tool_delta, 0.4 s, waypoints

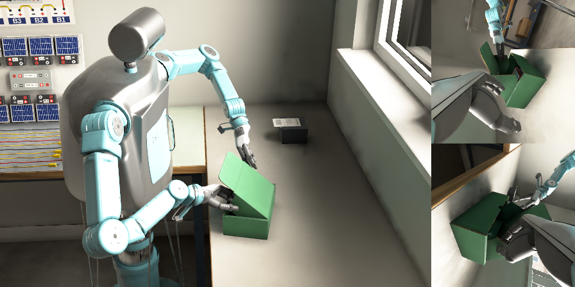R 44 988 1373, 86 49 -18, 24 -7 97, 0, tips 14 42 122, 17 54 123, 4 55 123. L 115 977 1626, 46 84 -28, 14 24 96, 76, tips 15 -1 125, 21 -92 125, 4 -92 126. Base. Camera 1898, -1 48 88, 100 2 0

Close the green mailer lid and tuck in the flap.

R500500501500500500500t506521490i503483492m500495497 L459502521488530486499t500500500i500500500m500500500 B500500500
